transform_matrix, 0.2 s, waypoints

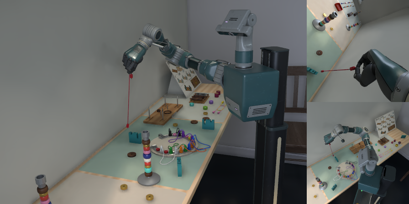R 529 -198 375, 42 -26 -87, 56 83 2, 0, tips 18 39 106, 19 50 108, 7 45 62, -11 43 55, -23 42 51. Base. Camera 679 1215 699, -17 -93 -32, -98 20 -6
matrix: -0.718 0.559 0.415 0.529 0.494 0.829 -0.262 -0.198 -0.491 0.017 -0.871 0.375; gripper: 0.000; thumb: 0.018 0.039 0.106; index: 0.019 0.050 0.108; middle: 0.007 0.045 0.062; ring: -0.011 0.043 0.055; little: -0.023 0.042 0.051
base: 0.000 0.000 0.000

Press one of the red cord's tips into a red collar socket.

matrix: -0.784 0.349 0.514 0.529 0.302 0.937 -0.175 -0.178 -0.542 0.018 -0.840 0.374; thumb: 0.022 0.064 0.087; index: 0.025 0.027 0.086; little: -0.022 0.042 0.051
